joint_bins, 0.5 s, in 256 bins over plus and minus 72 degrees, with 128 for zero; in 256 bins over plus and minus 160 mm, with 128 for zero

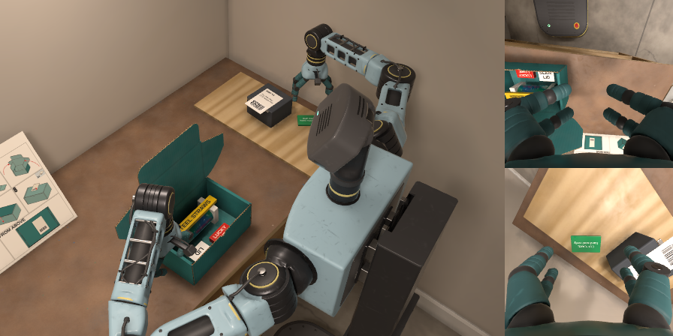R joints 56 80 -57 69 86 -88 -49, 427 -591 148, -1 2 -100, 81 59 1, 98, tips 19 -57 131, 19 57 131, -19 57 132, -19 -57 131. L joints 73 67 -58 133 96 -106 -25, 348 228 255, 0 0 -100, 0 100 0, 41, tips 19 29 113, 19 -29 113, -19 -28 113, -19 28 112. Torso joints 703. Base. Camera -171 674 1311, 37 -56 -74, -83 -56 2

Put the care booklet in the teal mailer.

120 122 126 120 128 139 125 224 128 128 128 128 128 128 128 128 128 128 128 128 128 128 128 128 128 128 128 94 128 128 128 128 128 128 128 128 128 128 128 128 128 128 128 128
